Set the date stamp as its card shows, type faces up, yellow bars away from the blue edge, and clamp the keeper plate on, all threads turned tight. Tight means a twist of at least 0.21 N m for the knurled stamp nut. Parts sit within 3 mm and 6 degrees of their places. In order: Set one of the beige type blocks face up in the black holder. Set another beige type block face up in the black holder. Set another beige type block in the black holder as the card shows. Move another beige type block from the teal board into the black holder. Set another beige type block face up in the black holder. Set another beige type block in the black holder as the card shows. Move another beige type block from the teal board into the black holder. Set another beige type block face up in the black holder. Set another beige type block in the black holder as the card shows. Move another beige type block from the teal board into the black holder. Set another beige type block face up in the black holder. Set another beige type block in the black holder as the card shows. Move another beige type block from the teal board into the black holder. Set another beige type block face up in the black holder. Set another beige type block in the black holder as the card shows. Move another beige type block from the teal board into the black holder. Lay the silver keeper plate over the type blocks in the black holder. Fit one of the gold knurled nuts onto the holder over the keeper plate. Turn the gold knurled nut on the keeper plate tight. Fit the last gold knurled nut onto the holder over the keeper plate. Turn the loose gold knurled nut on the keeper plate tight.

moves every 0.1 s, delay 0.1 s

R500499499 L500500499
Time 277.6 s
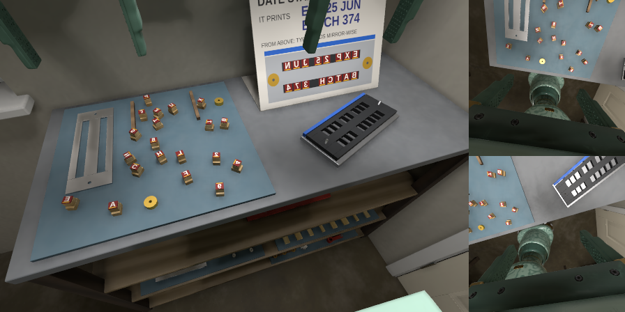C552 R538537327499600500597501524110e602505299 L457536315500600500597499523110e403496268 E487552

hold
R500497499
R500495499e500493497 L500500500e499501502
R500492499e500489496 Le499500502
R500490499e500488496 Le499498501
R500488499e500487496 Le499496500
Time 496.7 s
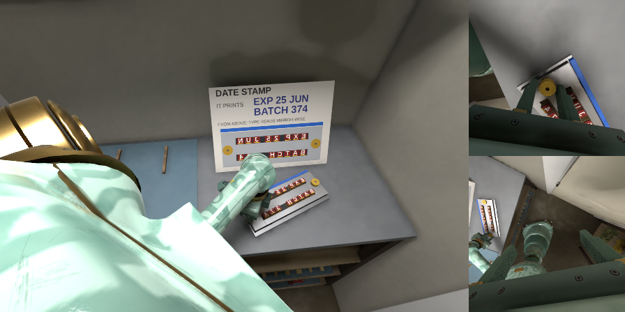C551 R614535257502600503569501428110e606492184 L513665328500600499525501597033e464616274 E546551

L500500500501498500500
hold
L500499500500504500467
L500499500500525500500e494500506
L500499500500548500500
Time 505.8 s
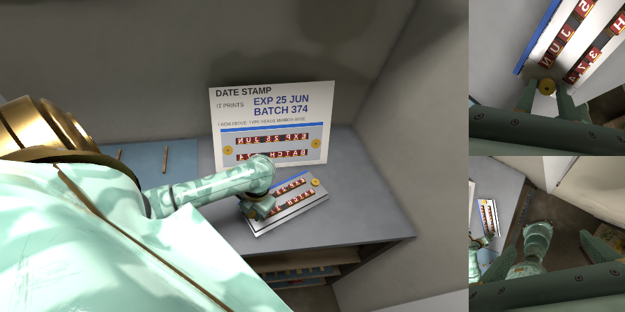C551 R614535257502600503569501428110e607492184 L513665327500600500575500434034e446611301 E546551

L500500499500443500500
L500499500501439500500
L500500500501439500500
L500500500500439500500
L500500499500438500500
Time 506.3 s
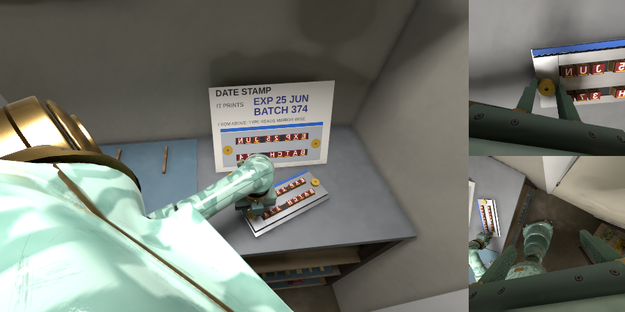C551 R614535257502600503569501428110e607492184 L514665327500600500599499515033e452615289 E546551

L500499500501438501500e526503468
L500499500501439501500
L500500500500444501500e519499481
L500500500500464500500
L500499501501486500500
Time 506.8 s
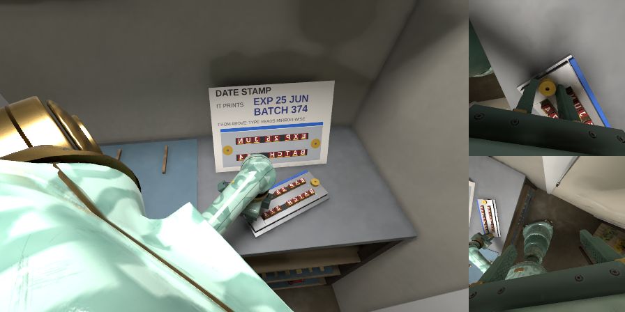C551 R614535257502600503569501428110e606492184 L513666327500600499525501597033e465616273 E546551

L500499500
hold
hold
hold
L500500500500525500467e493501506
L500500499500550500500
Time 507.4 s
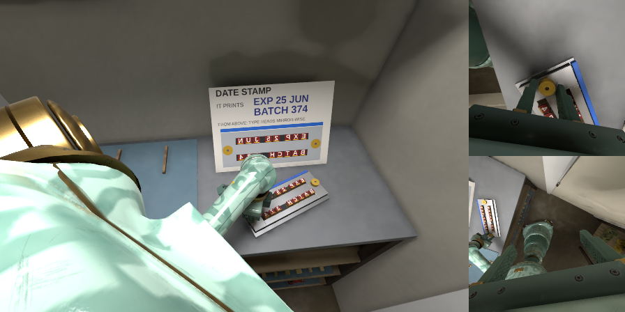C551 R614535257502600503569501428110e607492184 L513666327500600500520500598033e466616272 E546551

L500500500500561500500
L500500500500561500500e472498532
L500500500500561500500
L500500500499561500500
L500500500499561500500
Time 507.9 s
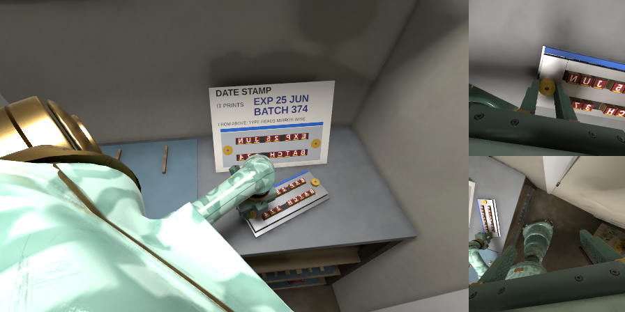C551 R614535257502600503569501428110e607492184 L514665327500600501594500535026e454615285 E546551

L500500500500561500500
L500500500500561500500
L500500500500553500510
L500500500500512500507
L500500500500467500500
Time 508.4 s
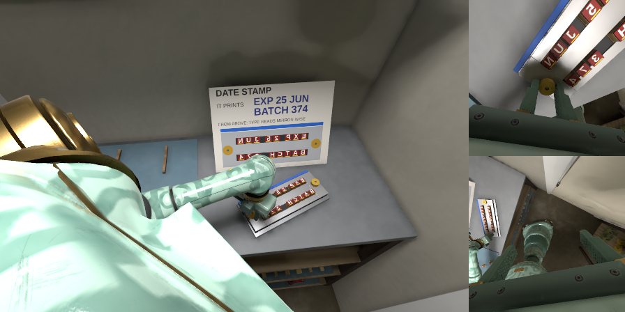C551 R614535257502600503569501428110e607492184 L513665327500600500575500434036e445610301 E546551

L500500499500443500500
L500499500500438500500
L500499500500438500500
L500500500501439500500
L500500500501439501500e523505468
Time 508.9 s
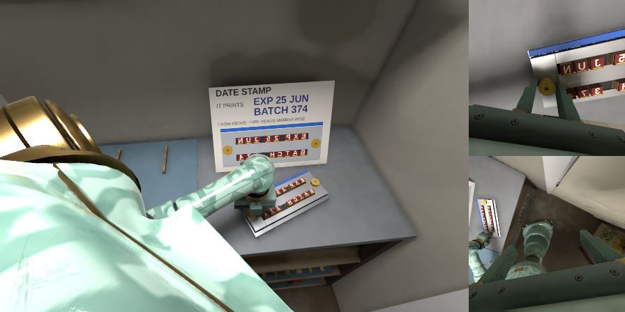C551 R614535257502600503569501428110e607492184 L514665327501600500599499515033e452615289 E546551

L500499500500439501500
L500499500500439500500
L499500499501443501500e519500479
L499500500501464501500
L500500501501486500500e499500500
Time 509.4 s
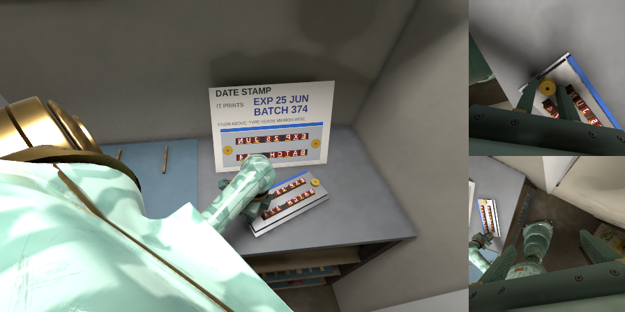C551 R614535257502600503569501428110e606492184 L513666327500600499532501595033e464616274 E546551

hold
hold
L500499499
hold
L500500500500514500467e501500500
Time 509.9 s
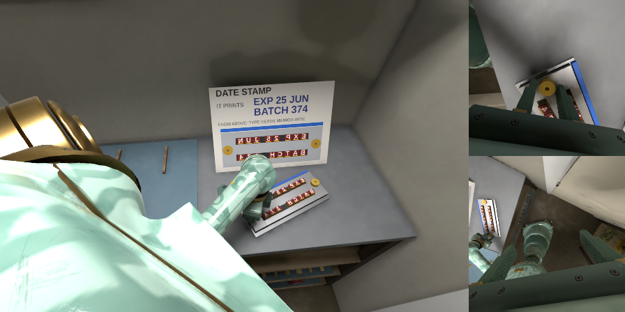C551 R614535257502600503569501428110e607492184 L514666327500600500520500598033e464616273 E546551

L500500500500537500500
L500500500500554500500
L500499500500560500500
L500500500499561500500e473496534
L500500500499561500500
